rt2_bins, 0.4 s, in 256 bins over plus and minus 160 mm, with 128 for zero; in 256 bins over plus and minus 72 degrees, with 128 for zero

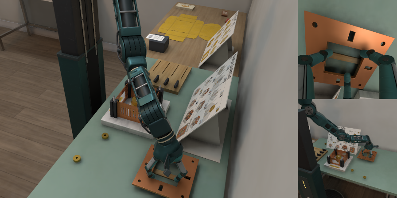R 430 -405 35, -1 1 -100, -96 28 2, 79, tips 0 -50 152, 38 22 152, -43 25 152. Base. Camera 516 -936 768, -23 75 -62, 94 33 5

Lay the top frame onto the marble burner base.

0 127 128 141 128 128 128 0 128 128 128 128 128 128 128 128 128 128 128 128
